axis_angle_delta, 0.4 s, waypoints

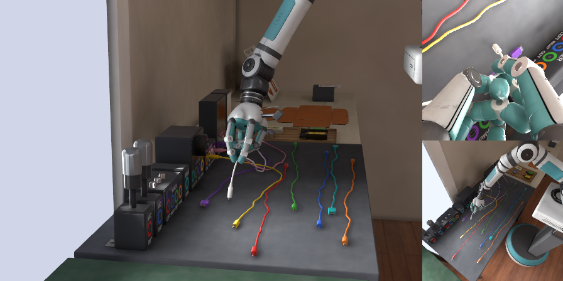R 604 324 103, 12 48 -87, 99 3 15, 15, tips 0 14 125, 12 -5 147, 7 12 147, 15 -11 103, 22 8 80. Base. Camera 359 1984 519, 19 -96 -21, -98 -19 0

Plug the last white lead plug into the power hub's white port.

position: 0.0 -0.2 -1.0; rotation: -0.12 0.10 0.99 0.5; gripper: 2.5; thumb: 0.0 1.4 -2.4; index: -0.1 0.2 0.0; middle: 0.1 -0.1 0.0; ring: -0.3 -0.6 -1.0; little: -0.3 -0.2 1.3
